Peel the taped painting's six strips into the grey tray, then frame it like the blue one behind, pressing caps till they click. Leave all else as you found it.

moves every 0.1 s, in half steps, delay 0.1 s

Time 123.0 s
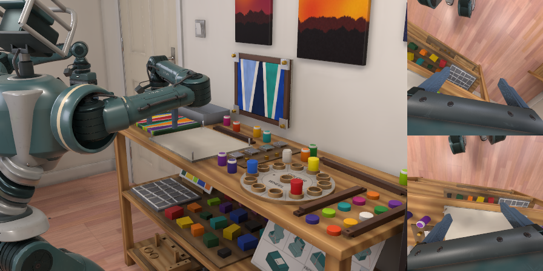C517 R458605630500600501420500560110e491561563 L378596680501600501419500559110e306552662

hold
R498500500
R494500499501500504500
R484502499502502510500
R473502499501504516500e504498491
R463502499502504522500e503492493
R453498499503506526500e504494491
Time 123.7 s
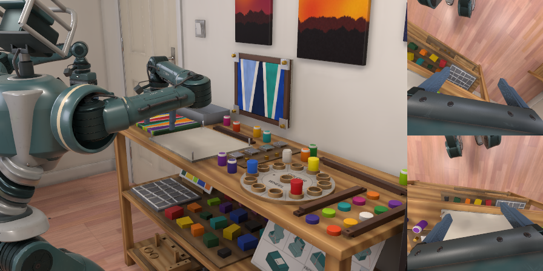C517 R454606630491600502421492561110e491561562 L378596680501600501419500559110e306552662

R445496499502510532500e506498489
R436490498502514540500e508498486
R428482498501518547500e509496482
R422472499500522551500e509496482
R423460503499526555500e509498482
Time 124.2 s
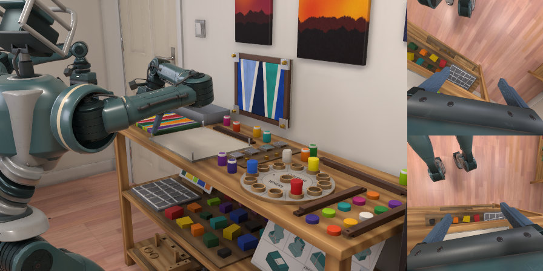C517 R437603629458590507437465570110e493560558 L378596680501600501419500559110e306552662

R424448507495530560500e509498482
R431438509490536563500e510498478
R442430515486542566500e511498473
R456422525481546569500e511500473
R474418534477550570500e510500476
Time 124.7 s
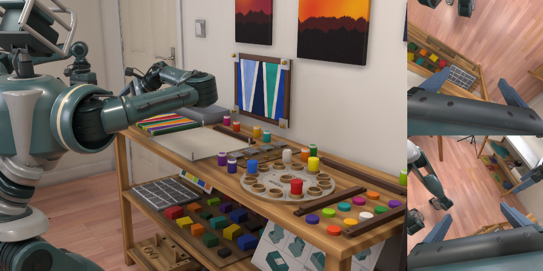C517 R419587632419555523490450586110e496559552 L378596680501600501419500559110e306552662

R494422542471554569500e511498471
R515428548467558570500e510498469
R537440554462560568500e509500472
R555458554458562567500e509502472
R571480551453562564500e508498470
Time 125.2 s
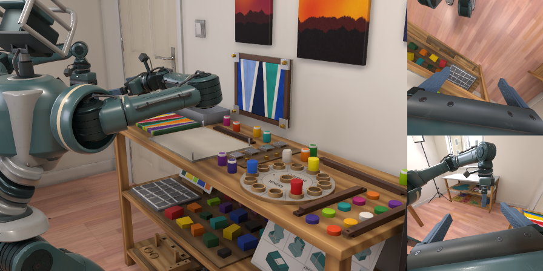C517 R420569643417515554552487584110e498558546 L378596680501600501419500559110e306552662

R584504545449562563500e507500472
R588528536446560559500
R590548523446558555500
R589564507445558551500e506500470
R580578491444554548500e505498473
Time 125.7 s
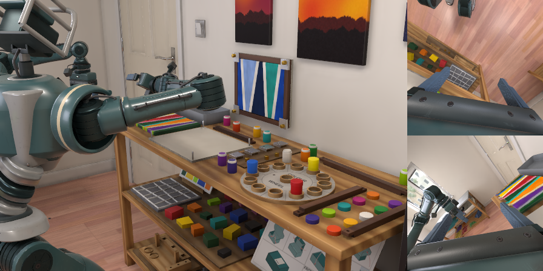C517 R442572654453512587576556534110e500558538 L378596680501600501419500559110e306552662

R571586476443550544500e502500479
R558588464444546539500e504500477
R546588454448540535500e501500484
R535582448451536530500e502500481
R524572444454532525500e501500485
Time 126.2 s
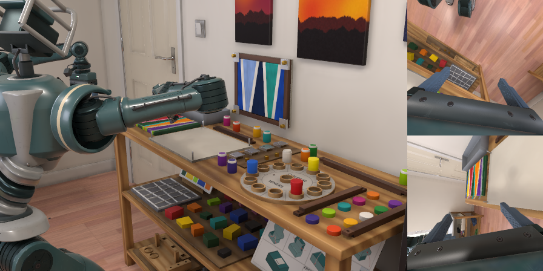C517 R460595647483545587547582467110e501558532 L378596680501600501419500559110e306552662

R516562444458526523500
R510552447465522519500
R505542454470518516500
R503534463476512511500
R501524473483508507500
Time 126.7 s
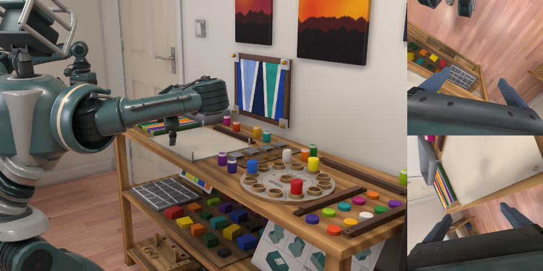C517 R464611632490571569518570431110e501558528 L378596680501600501419500559110e306552662

R499512484491506504500
R499504494
hold
hold
R500500500500498500460 L505504493502510500487
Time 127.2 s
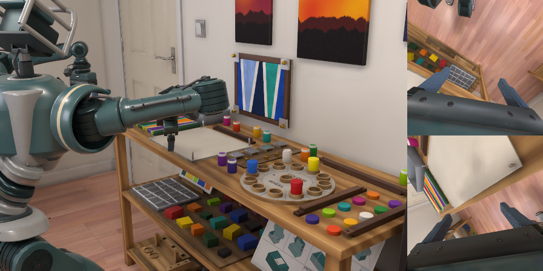C517 R464614629490577564512564424110e501558527 L378596680501600501419500559110e306552662

R500500500500498500460 L511510482504520501473
R500500502500500500460 L518516468509536502500
R500502502500500500460 L526522456513550502471
R500500500500500500460 L531528449515560501500
R500500500500500500460 L532528445515562503475
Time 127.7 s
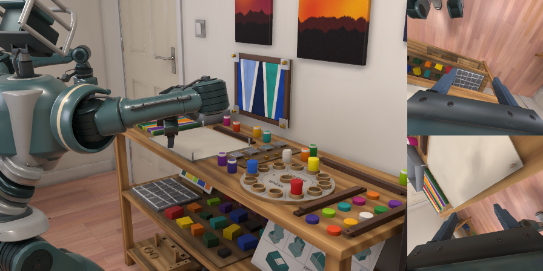C517 R464614629490577563513564424073e501558527 L384601671501600510446492584072e309552663

R500500500500500500460 L534528444515564503500e526496507
R500500500500500500460 L534528444515564501480e525492505
R500500500500500500460 L534528444515564501500
R500500500500500500460 L534528444515564503482
R500500500500500500463 L536528444515564503500
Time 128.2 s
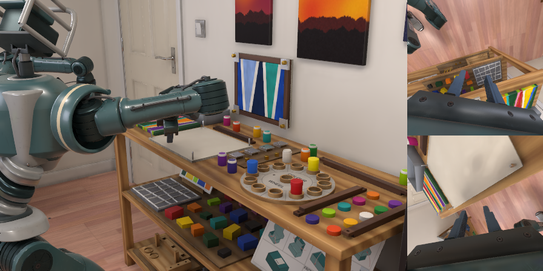C517 R464614629490577563513564424028e501558527 L393608656508597522504477597035e317552665

L536528444515564503489
L534526444513560502500e544498506
L531526449513556502500e542498504
L523518463508542500500e531502502
L516512477504526501500e521502502
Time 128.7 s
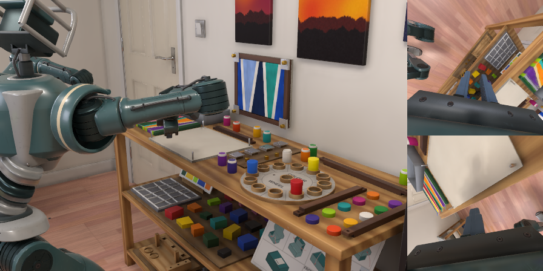C517 R464615629490577563513564424000e501558527 L402615642519594527552467579024e329552666

L508506488502512500500
L501502496502504500500
hold
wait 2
B501501499
B502504498
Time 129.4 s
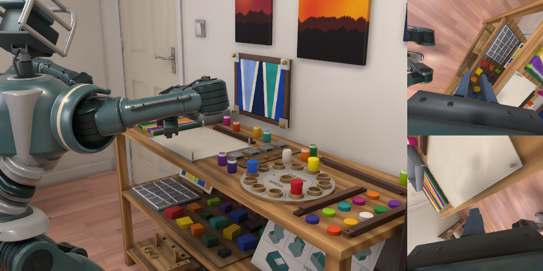C517 R464614629490577563513564424000e501558527 L403616641520594528556466575024e330552666

B504507497
B505510496
B506513495
B508515494
L500500500 B510518492
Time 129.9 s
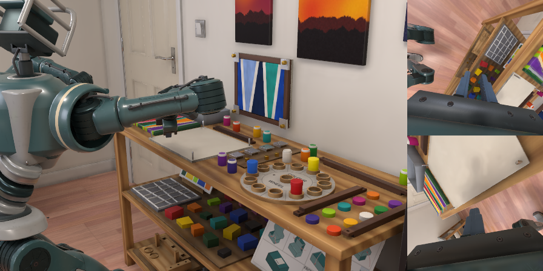C517 R463614632490577563512564424000e499558530 L402615644521594528557466575024e330552671

B511520491
B512523490
B513525490
B515527489
B516529487
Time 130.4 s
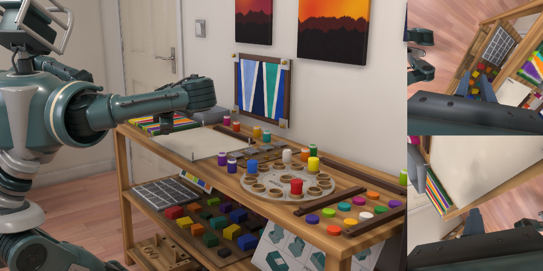C517 R461614640493577564509564424000e493558537 L400615655522594527559466573024e329552684

B517531486
B518532486
B518534486
B519536485
B520537484
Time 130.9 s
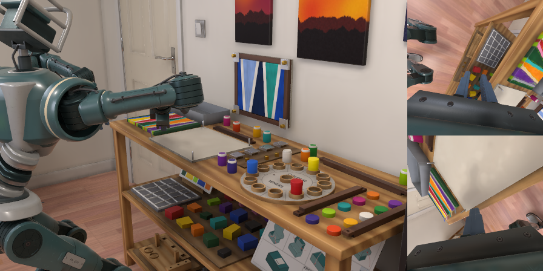C517 R457614655496577564505564423000e482558551 L397616673523594525563466569024e328552708

B521537483
B521538483
B521539483
B522540483
B522540483
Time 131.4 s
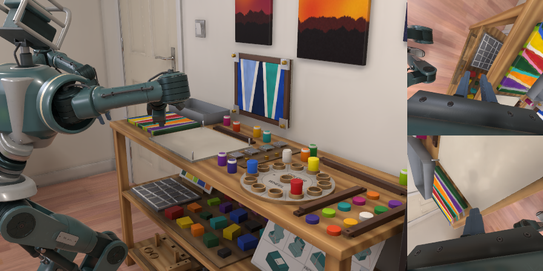C517 R454614669500577564500564423000e474558563 L395615690525594524567466565024e328552728

B522539483
B521539483
B521539483
B521538483
B521538484
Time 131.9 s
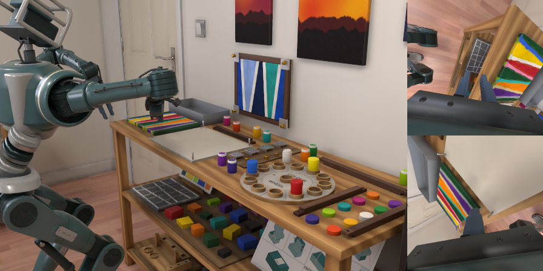C517 R452614686504577564495564423000e465558578 L395615711526594522571466561024e330552752

B520537484
B519535485
B518533485
B517532486
B517531487
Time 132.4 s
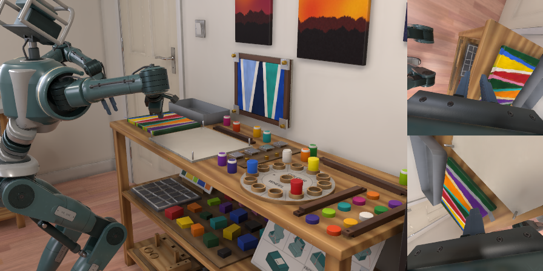C517 R451614702508577564490564424000e456558596 L395615731527594521575466556024e334552779

B516529488
B515527488
B513525489
B512522490
B510520492
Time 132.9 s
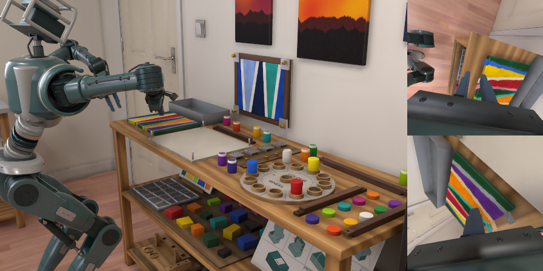C517 R450614714511577563487564424000e452558607 L396616745528594519578466553024e337552795

B509517493
B508515494
B507512495
B505510496
B503507497
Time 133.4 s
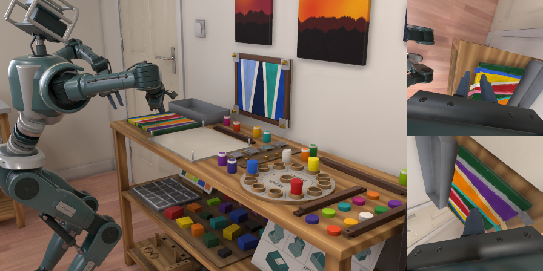C517 R451614721512577563485564425000e450558613 L397616753529594519579466551024e339552803

B502504498
hold
hold
hold
hold
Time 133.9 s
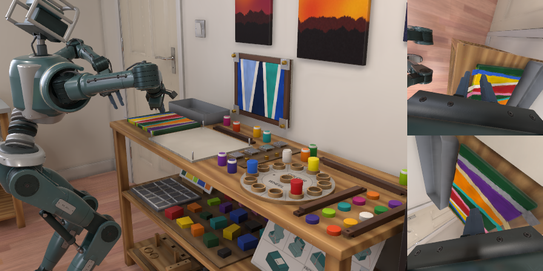C517 R451614722513577563485564425000e449558614 L398615755529594519579466551024e339552805

hold
R504514497 L506510497
R509532494 L511520496
R517550493 L519530494
R519558492500502500500 L523536493
R513550493 L520540496
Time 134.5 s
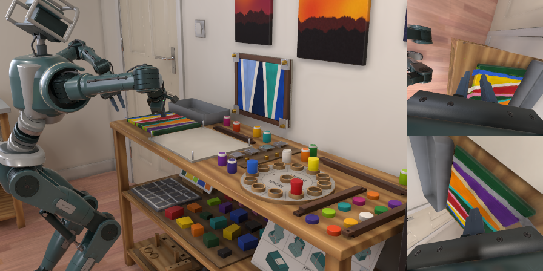C517 R453621721513577563485564425000e449561613 L400619754529594519579466551024e342554804

R507536495 L513536502500502500500
R502524500 L509526504
R500516500 L507518505500500500476
R500508500 L502510502
hold
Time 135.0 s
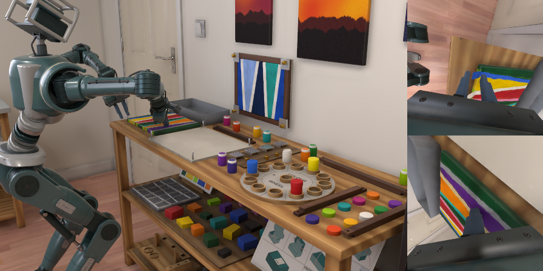C517 R454629720513576563484564425000e450566613 L404628754529594519579466550018e346559803

hold
hold
hold
L502498502
L507494505
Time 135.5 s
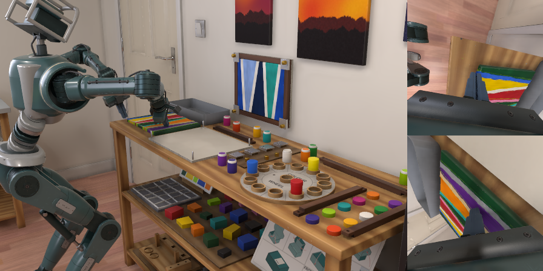C517 R454629720513576563484564425000e450566613 L403628754529594519579466550001e346559803

L514486508
L527470513498496498500
L543454520493490497500
L561442529489482496500e501476494
L574434535487474494500e508474490
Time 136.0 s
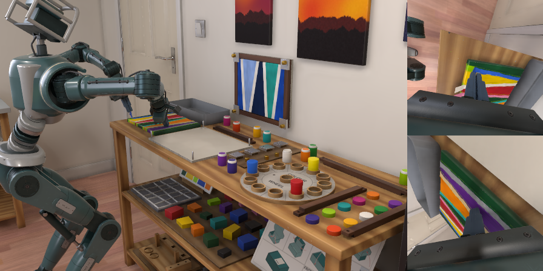C517 R454629720513576563484564425000e450566613 L413618759529594517575467557001e345555803

L583428539486470492500e516478487
L587428540484468491500e520484486
L587428540484466491500e529484480
L585426540484466491500e532484477
L585422540484468491500e539478470
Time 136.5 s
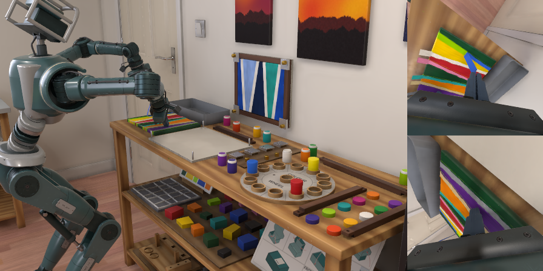C517 R454629720513576563484564425000e450566613 L435598770532594512551473581001e352550798

L583420541486470492500
L579416538490472492500
L576412536494472491500
L572408535494474489500
L565408532493474487500
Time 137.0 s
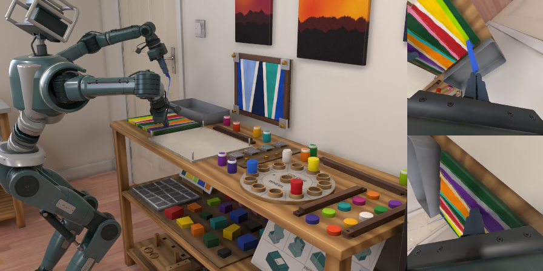C517 R454629720513576563484564425000e450566613 L454578779535593511529478593001e362545788

L552408527495474483500
L540410519494472481500
L530418517491468477500
L521436516489462476500e495474483
L516468519483458477500e490486502
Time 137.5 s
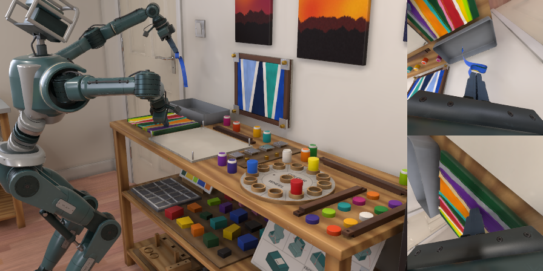C517 R454629719513577563484564425000e450566613 L465555784546587515500484599001e371537774

L516490521477454478500e494496509
L519504523474452481500
L516506521474450481500
L514506520474452483500
L514504520477458484500
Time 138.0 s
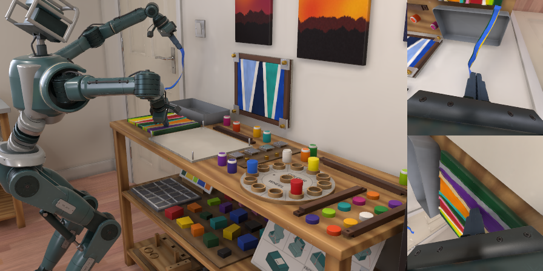C517 R454629719513577563484564425000e450566613 L469552789555581519456509590001e370536775

L511504514483468487500
L508504509488480492500
L503502506493490497500
hold
hold
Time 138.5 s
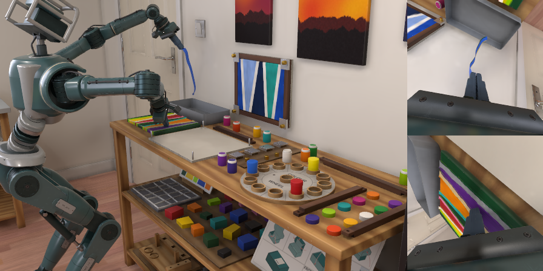C517 R454629719513577563484564425000e450566613 L471553792557579521440523576001e370538776

hold
hold
hold
hold
hold
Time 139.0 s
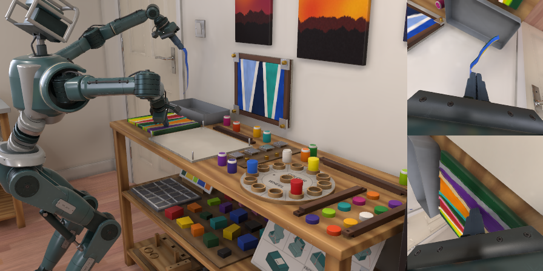C517 R454629719513577563484564425000e450566613 L471553792557579521440523576001e370538776

hold
hold
hold
hold
hold
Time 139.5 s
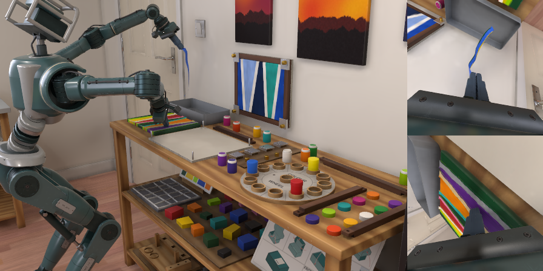C517 R454629719513577563484564425000e450566613 L471553792557579521440523577001e370538776

hold
hold
hold
hold
hold
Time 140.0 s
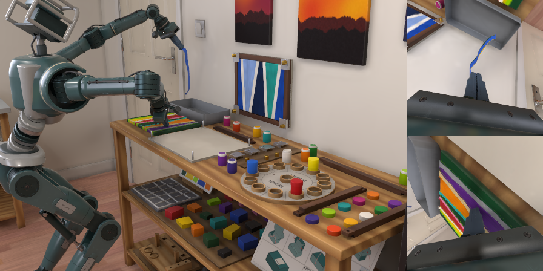C517 R454629719513577563484564425000e450566613 L471553792557579521440523577001e370538776

hold
hold
hold
hold
hold
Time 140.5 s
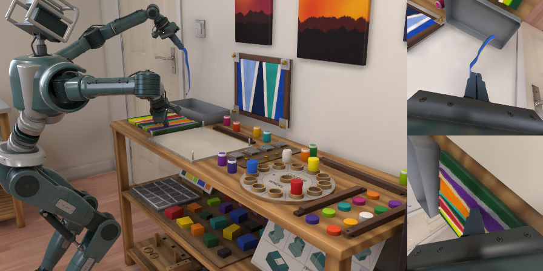C517 R454629719513577563484564425000e450566613 L471553792557579521440523577001e370538776

hold
hold
L502504500
L502516500498500502500
L500532502499500504500
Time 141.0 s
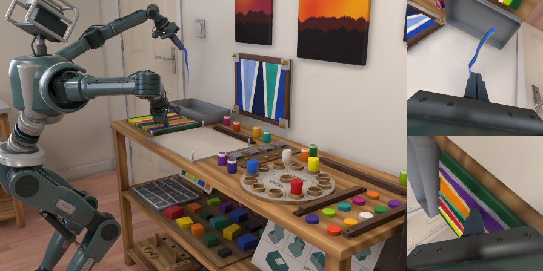C517 R454629719513577563484564425000e450566613 L471554792557579521440523576001e370538776

L500558502498500511500
L500580502494500513500
L504596497494500513500
L509600492494500511500e513536506
L520600478495500507500e518536497
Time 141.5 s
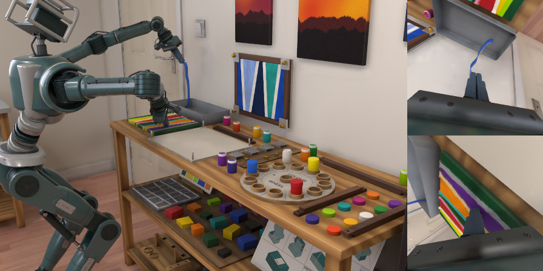C517 R454629719513577563484564425000e450566613 L472575791549586518438520576001e373547778

L531596461496500501500e519538492
L541594447495502495500
L546592442496502491500
L549590437496502489500
L549586437495502487515
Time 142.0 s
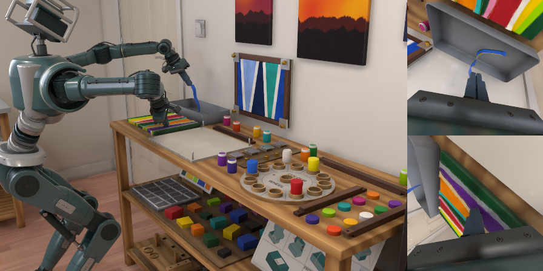C517 R454629719513577563484564425000e450566613 L483601778553584514440525576001e379559774

L549576437497502484500
L549564436497502484518
L548542432496502480500
L547524428493504477500e518520466
L542508423493504477500
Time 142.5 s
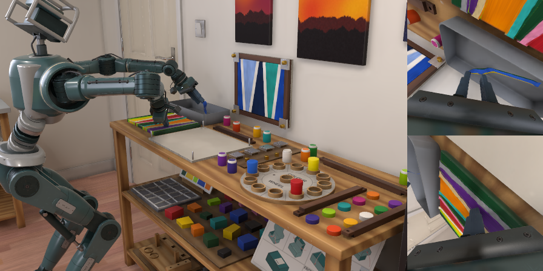C517 R454629719513577563484564425000e450566613 L496615759566574509447538576024e385569765

L535498418493504477500
L524494416491504477500
L518492425492504479500
L513494440493504485500
L509496462496502491500
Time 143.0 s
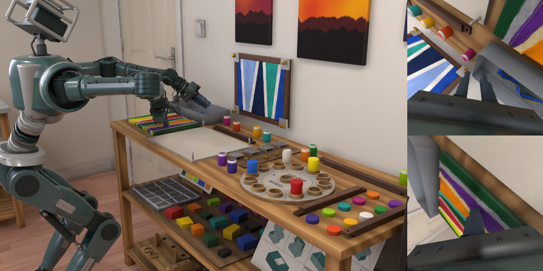C517 R454629719513577563484564425000e450566613 L502614739579561502458552575024e387571759

L505498485
hold
hold
hold
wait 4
Re500502502 L489498514503504507500e495486515
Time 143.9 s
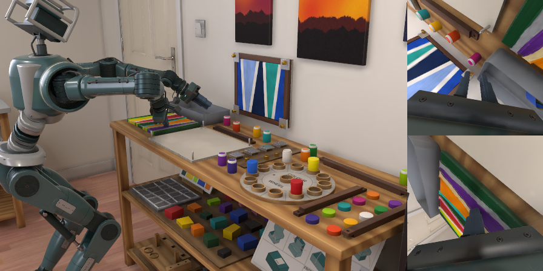C517 R454629719513577563484564425000e450566613 L503613737581559502459553574024e388571758

L472494532507510517500e490476531
L450488559514518528500
R500508502 L429484577518524539500
L418478589521528547500
L412476594524532550500
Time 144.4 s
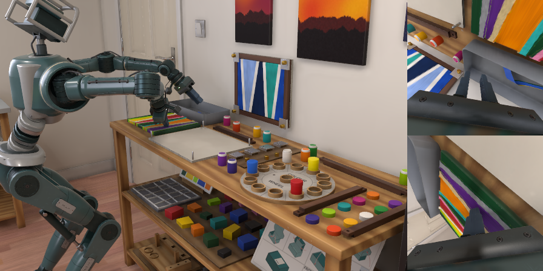C517 R454629719513577563484564425000e450566613 L490610750564577499460534585024e383566768

R500510502 L409476597524532552500e482462522
L408478591524532550500
L404486563526538542500
L402496529527544532500
R500512502 L400508491525548522500
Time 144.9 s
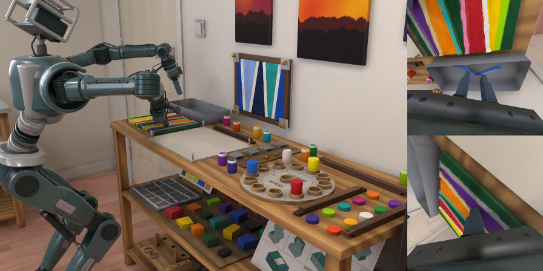C517 R454629719513576563484565425000e450566613 L462605771527596507488497599024e374556780

L401518460523554514500e445476553
L399524442524558508500e446476547
L396526437524562506500e452480538
L393528433522564508500e461484528
L393526433522562508500e469486520
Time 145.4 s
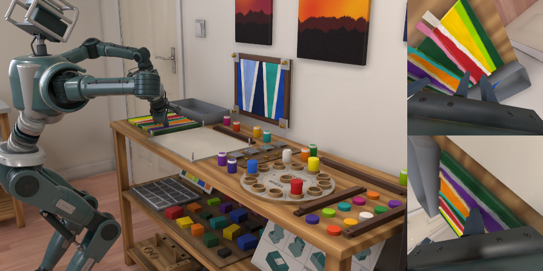C517 R454629719514576563484565425000e450566613 L435610756525596514541476588024e361550792

L395526433522562506500e478488512
L400528436522562506500e487486505
L418534447517550505500
L439540461513536504500
L467538478507520503500
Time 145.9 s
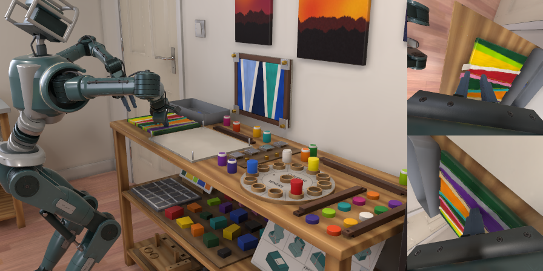C517 R454629719514576563484565425000e450566613 L412618741530594518577465553024e358548793

L488530490503508504500
L498518498
hold
hold
hold
L506506501
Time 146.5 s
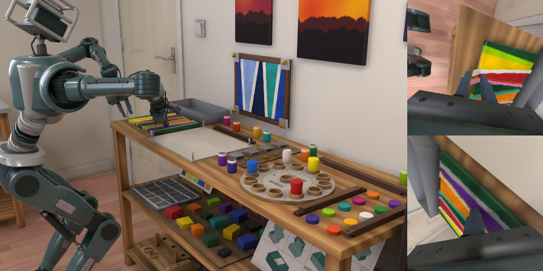C517 R454629719514576563484565425000e450566613 L410622740529594519580466550024e360550793

L511514502
L513524504
L511528504
L509522502
L507516503500500498476
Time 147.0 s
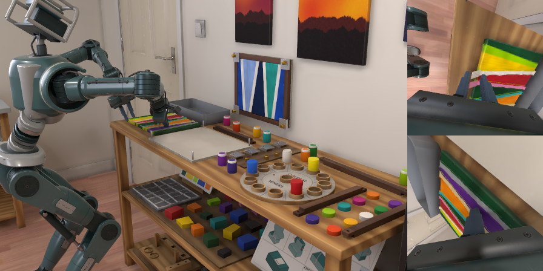C517 R454629719513576563484565425000e450566613 L412627740529594519580466550024e361553792

hold
L500504502498500500500
hold
L502500502
hold
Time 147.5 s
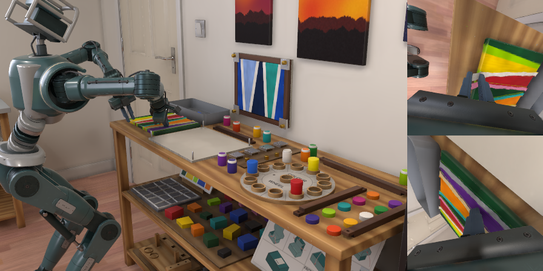C517 R454629719514576563484565425000e450566613 L413628741529594518579466550006e361554793

hold
hold
hold
L507494503
L514482509
L530466521498494498500
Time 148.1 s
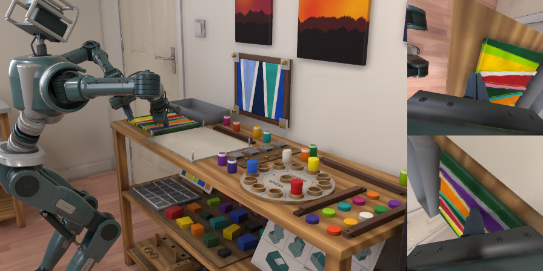C517 R454629719513576563484565425000e450566613 L414626742529594518579466550001e361553793

L545452532493488497500
L563438543487478496500e483478505
L575428553484470493500
L582422555482466491500
L585422559480466492500
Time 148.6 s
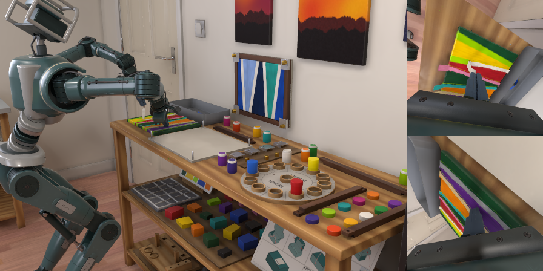C517 R454629719513576563484565425000e450566613 L429611752530594514567468567001e358550794

L585422559480466492500
L584422557482466491500e521486480
L582416555486466491500e525478471
L578410554490468490500e533474461
L575406551492470491500e539474450
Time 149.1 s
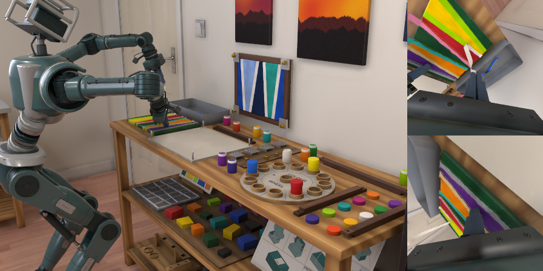C517 R454629719514576563484565425000e450566613 L452586769534594509537478590001e363545787

L573404549492472491500e545474438
L563402543493472485500e539472437
L552402537494470481500e529470439
L536408530493468477500
L523418524491464473500
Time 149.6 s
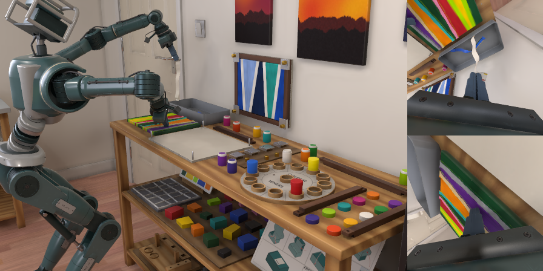C517 R454629719513576563484565425000e450566613 L466562778542590511512482598001e372539774

L515446526485458474500
L512474528479452478500
L506494531476448482500
L504504532472448483500
L504508530472448483500
